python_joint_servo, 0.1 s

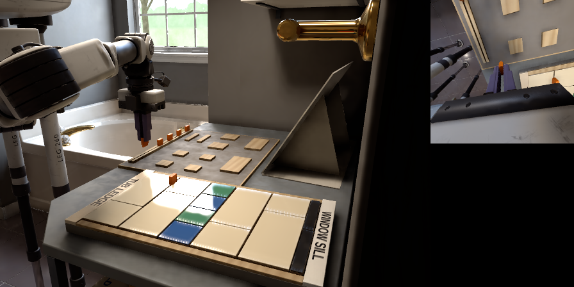R joints 21 103 -69 137 -66 94 18, 426 237 93, 0 1 -100, 98 21 0, 8. Torso joints 533. Base. Camera 1070 -339 339, -56 77 -30, 81 58 0
arm.servo_j([0.359, 1.794, -1.207, 2.398, -1.156, 1.634, 0.313])
arm.gripper.move(0.008)
torso.move(0.533)
base.move(0.000, 0.000, 0.000)

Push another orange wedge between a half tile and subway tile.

arm.servo_j([0.518, 1.742, -1.183, 2.411, -1.169, 1.693, 0.163])
arm.gripper.move(0.000)
